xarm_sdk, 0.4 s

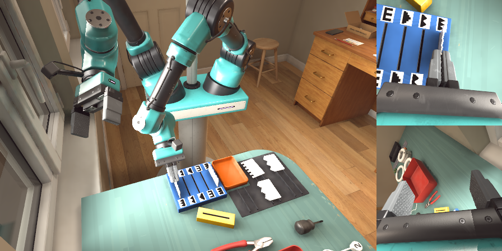R 590 -377 352, 88 -13 -46, -39 -76 -52, 94. L 537 -209 47, 77 7 -63, 9 -100 0, 2. Camera 1018 -279 676, -74 18 -64, 24 97 -1
right.set_servo_cartesian([590.0, -377.5, 352.5, -131.4, -46.3, -66.2])
right.set_gripper_position(850)
left.set_servo_cartesian([536.7, -208.6, 47.0, -179.9, -50.9, 4.9])
left.set_gripper_position(17)

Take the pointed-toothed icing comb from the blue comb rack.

left.set_servo_cartesian([536.7, -208.6, 55.5, -179.9, -50.9, 4.9])
left.set_gripper_position(4)
